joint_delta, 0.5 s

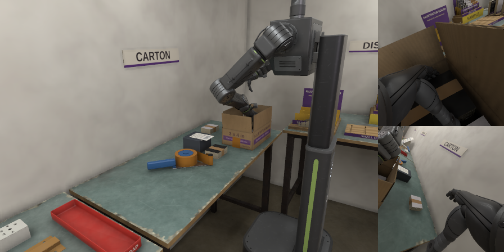R joints 34 85 -64 108 144 -22 -81, 442 -312 248, 21 26 -94, 61 72 33, 81, tips 13 -31 89, 18 110 90, 4 111 91, -11 111 88, -26 105 70. L joints 46 16 -101 92 75 -41 -16, 239 -95 75, -35 5 -93, 5 100 3, 81, tips 13 18 100, 18 -96 101, 4 -96 102, -10 -96 99, -25 -85 88. Torso joints 899. Base. Camera -245 1248 531, 57 -76 -30, -81 -59 -4

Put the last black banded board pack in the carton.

R500501500500499500501500t500500500i500500500m500500500l500501500 L612558552697513405645500t500505497i500494496m500494495r500494496l501486491
